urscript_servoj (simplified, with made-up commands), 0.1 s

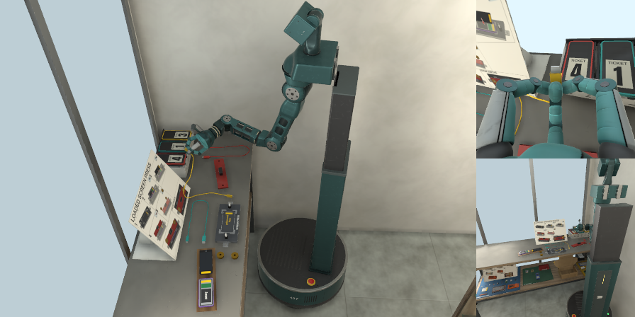R joints 12 10 92 82 -73 68, 586 88 145, 69 45 -57, 5 -82 -58, 14, tips 0 -13 136, 14 8 136, 14 -8 124. Torso joints 772. Base. Camera -140 1567 1646, 22 -69 -69, -96 -26 -5
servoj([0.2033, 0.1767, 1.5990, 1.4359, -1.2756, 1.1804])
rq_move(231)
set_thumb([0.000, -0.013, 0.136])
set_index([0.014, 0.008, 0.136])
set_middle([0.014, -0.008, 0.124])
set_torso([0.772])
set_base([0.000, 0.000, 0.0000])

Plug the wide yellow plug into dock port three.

servoj([0.2523, 0.1853, 1.5616, 1.3238, -1.3206, 1.1989])
rq_move(255)
set_thumb([0.001, -0.001, 0.127])
set_index([-0.006, 0.004, 0.124])
set_base([0.000, 0.000, -0.0002])
